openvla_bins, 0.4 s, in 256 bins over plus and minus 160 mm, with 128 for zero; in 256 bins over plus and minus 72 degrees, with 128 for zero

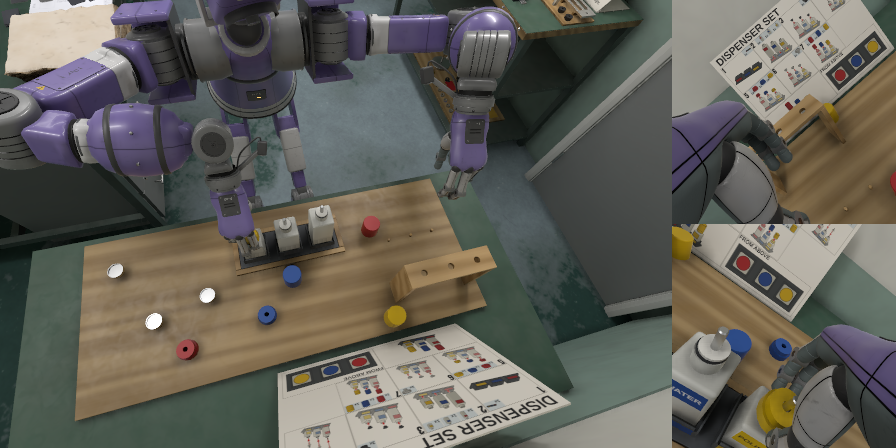R -190 25 700, -7 42 90, 24 89 -39, 33, tips 11 22 124, 25 70 125, 7 71 125, -10 43 56. L 214 -93 643, -7 42 90, -9 -91 41, 50, tips 15 -14 124, 23 -80 126, 7 -80 125, -10 -40 66. Base. Camera 766, 7 -42 -90

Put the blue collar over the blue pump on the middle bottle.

128 128 128 128 127 126 98 118 105 134 130 139 131 129 141 132 128 128 128 81 160 125 128 127 125 173 128 134 128 128 123 128 128 123 129 128 128 128 128 128 128
